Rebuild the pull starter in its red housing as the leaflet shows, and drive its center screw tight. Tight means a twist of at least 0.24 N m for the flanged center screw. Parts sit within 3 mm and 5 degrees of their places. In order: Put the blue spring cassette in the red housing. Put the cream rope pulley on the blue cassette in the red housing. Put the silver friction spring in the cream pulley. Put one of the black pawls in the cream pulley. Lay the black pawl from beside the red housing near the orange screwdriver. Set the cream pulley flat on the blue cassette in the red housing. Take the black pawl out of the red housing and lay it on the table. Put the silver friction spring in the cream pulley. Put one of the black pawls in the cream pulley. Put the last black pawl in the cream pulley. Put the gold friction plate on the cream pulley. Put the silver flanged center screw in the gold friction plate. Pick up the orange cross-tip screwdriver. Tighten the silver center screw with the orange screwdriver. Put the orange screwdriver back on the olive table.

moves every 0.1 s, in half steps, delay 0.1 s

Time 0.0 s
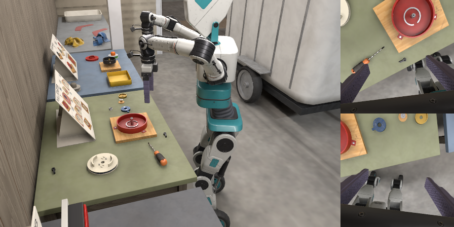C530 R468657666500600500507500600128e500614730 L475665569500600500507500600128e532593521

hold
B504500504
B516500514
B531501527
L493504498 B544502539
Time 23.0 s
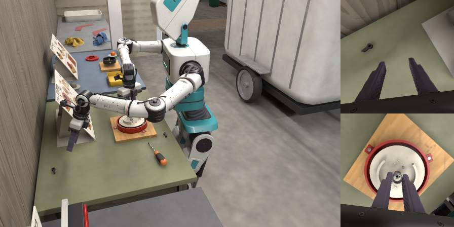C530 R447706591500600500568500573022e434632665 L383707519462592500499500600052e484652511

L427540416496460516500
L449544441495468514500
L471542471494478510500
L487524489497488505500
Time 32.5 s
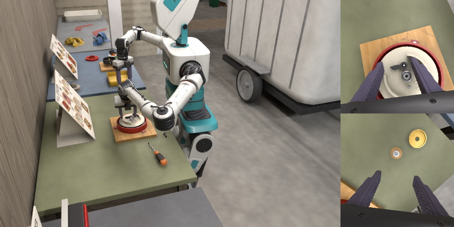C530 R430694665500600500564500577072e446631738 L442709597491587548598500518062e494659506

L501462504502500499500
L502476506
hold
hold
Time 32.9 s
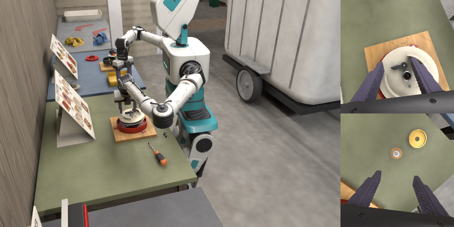C530 R430694665500600500564500577072e446631738 L442702597491587549598500518062e493656506

hold
B498500508
B492500523
L502498499 B486500540
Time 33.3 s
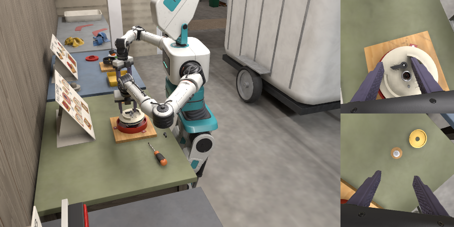C530 R430694664500600500563500577072e445631737 L443702597491587549598500519062e494656505

R503498497 B482499554
L515504502501500496500 B481499561
L508504498 B481499560
B483499552
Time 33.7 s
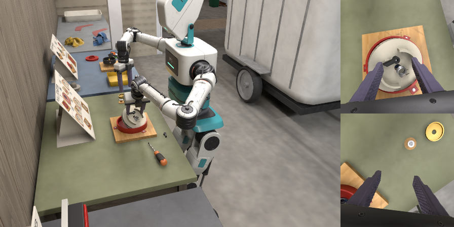C530 R433694650500600500551500586072e437631725 L454699588479585549594504533065e521656503

B487500539
L526542491 B493500522
R496502501
hold
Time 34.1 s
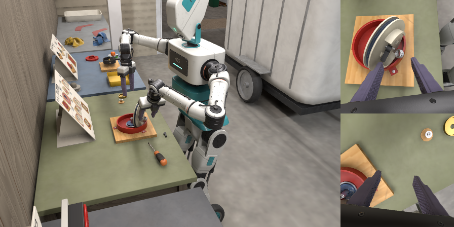C530 R438694639500600500540500592072e432631714 L469701578475585546589502545062e545656504

L500498500
hold
R500500500
hold
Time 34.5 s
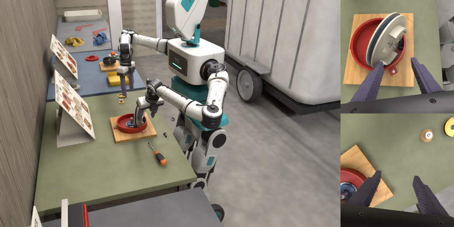C530 R438694640500600500540500592072e432631715 L468702579478587545589500545062e543656505

hold
hold
L500500500
hold
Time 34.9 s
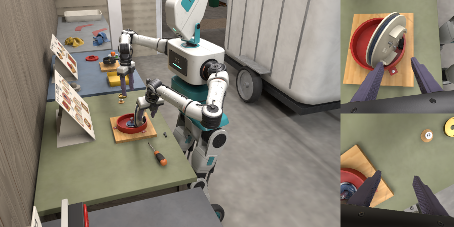C530 R438694640500600500540500592072e432631715 L468702579478587545589500545062e543656505

hold
hold
hold
hold
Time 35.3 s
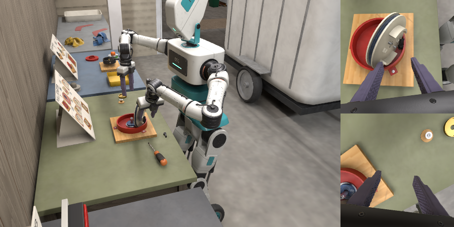C530 R438694640500600500540500592072e432631715 L468702579478587545589500545062e543656505

hold
R492504525500506500500 L525498491491504496464
R481510553500512500500 L551498482479506491500
R472518578500520500500 L575510478469510486500
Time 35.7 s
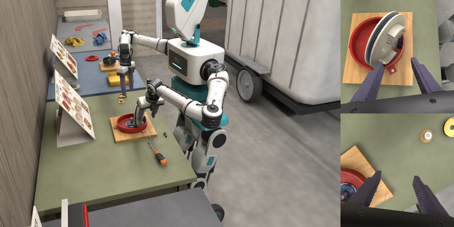C530 R437695642500600500542500591072e433631717 L470701578479588543590500544062e543655504

R466524594500524500500 L592532471462514481500
R463526601500526500500 L589558468458514482500
R464530603502526499500 L573572472458512484500
R463534599502524501500 L544566480467510486500
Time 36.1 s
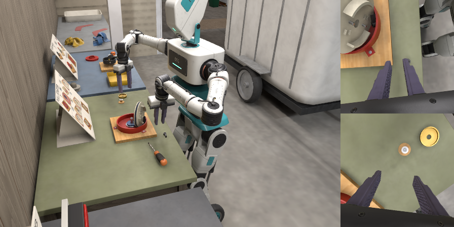C530 R430699661500600499557501582072e444636735 L488708572492598518593501536026e543653504

R464542597502524501500 L518552489477508490500
R466554590500526500500 L505528496
R472564578500526500500 L502508499496502499500
R483560550502520501500
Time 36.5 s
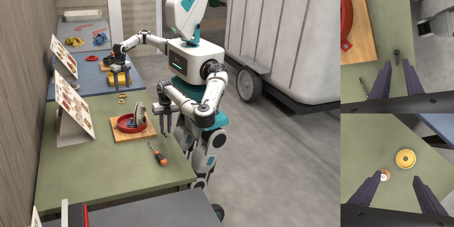C530 R422709683500600499572500570072e458640749 L494719570500600501595500530026e536657507

R492548523502512501500
R496526507501506502500
R498508501
hold
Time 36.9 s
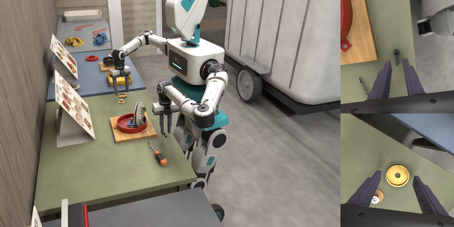C530 R419719690500600500579500562072e462642751 L495719569500600500595500530026e536657507

hold
hold
hold
L502512499
L504524499
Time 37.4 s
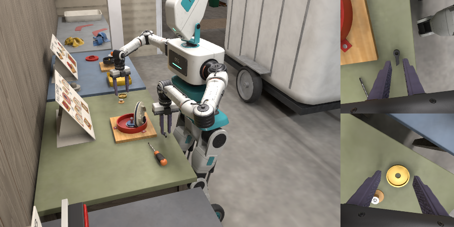C530 R419720690500600500579500562072e462642751 L495719569500600500595500530026e536657507

L502524499
L500518500
hold
hold
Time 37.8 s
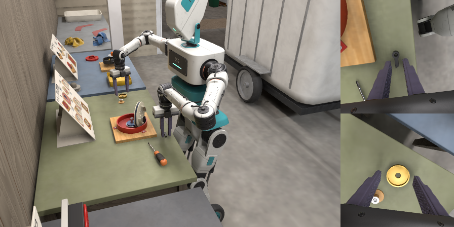C530 R419719690500600500579500562072e462642751 L495724569500600500595500530026e537659507

hold
L500500500500500500474
hold
hold
hold
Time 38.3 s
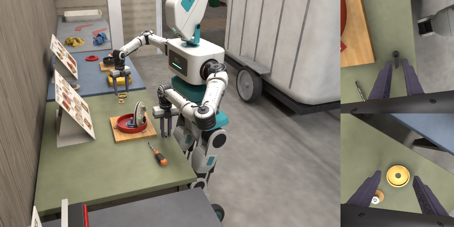C530 R419719690500600500579500562072e462642751 L495724569500600500595500530008e537659507

hold
hold
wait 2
L500482500
L498462501500496500500
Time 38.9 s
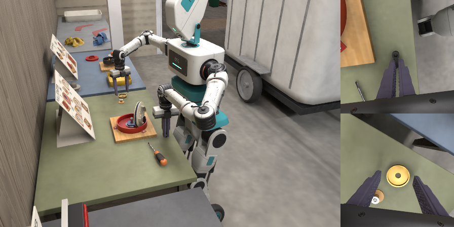C530 R419719690500600500579500562072e462642751 L495724569500600500595500530007e537659507

L489434505500466500500e479468499
L474414511500434500500e458458507
L446418523501416498500e432460523
L421434536501408498500
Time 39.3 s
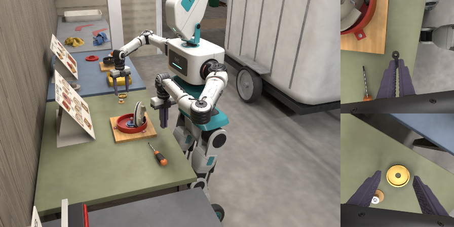C530 R419719690500600500579500562072e462641751 L491708571499600500580501560007e532652507

L402456545500404500500
L393478550500404500500e413462555
L391500550501406502500e423466558
L394516545499408502500
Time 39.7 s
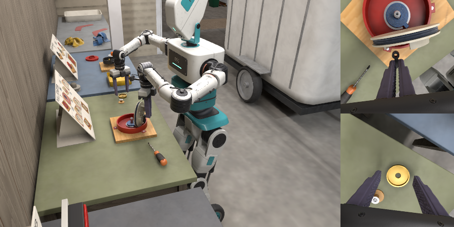C530 R419719690499600500579500562072e462641751 L469700581502600500520500598007e512645518

L424532533501426502500
L457538518501450504500
L481526507501474504500
hold
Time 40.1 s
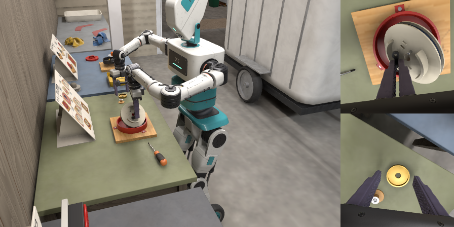C530 R419719690499600500579500562072e462641751 L456706586501600499471501596007e501646528

hold
hold
hold
L498504501
L504496493503502503500
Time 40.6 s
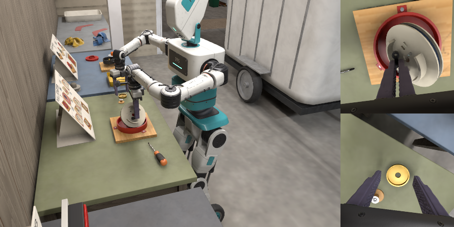C530 R419719690499600500579501562072e462641751 L456706586501600499469501595007e501646529

L508490485
L513486478
L519482462
L522480442
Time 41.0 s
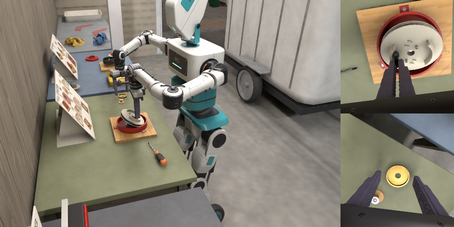C530 R419719690500600500579500562072e462641751 L457704584500600500470499595007e504645525

L512486422
L499496411
L489504406
L484508403
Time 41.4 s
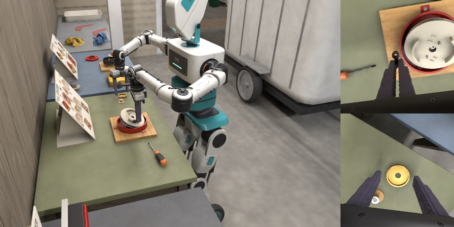C530 R419719690500600500579501562072e462641751 L459701568500600501470499595007e514644516

L484512403e539494475
L486520409
L488542435
L492566463
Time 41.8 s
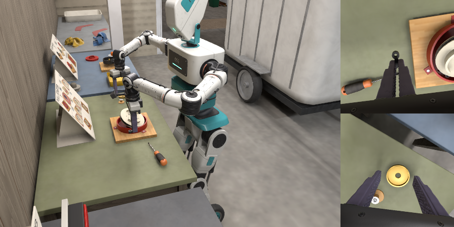C530 R419720690500600500579500562072e462642751 L456704547500600501470499595007e522644511

L496578485
L499576496
L501548502
hold
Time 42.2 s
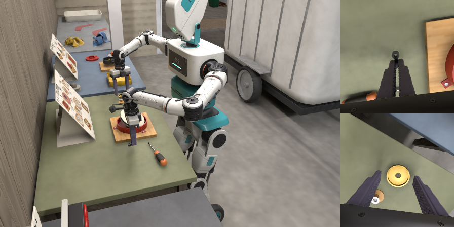C530 R419719690500600500579500562072e462642751 L455721542500600500470500595007e524652511

hold
hold
R500480500500500500540 L499508498
R501458498502498499540 L501514498
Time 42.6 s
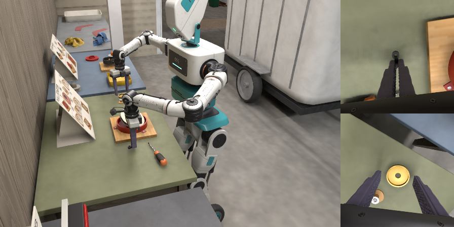C530 R419719690500600500579500562072e462642751 L455721542500600500470500595007e524652511

R509436481506482498540 L502514499
R516422458510464497540 L500510500
R527430431512456499538e437478451 L500508500e500500500
R537446407513452501500 L500506500
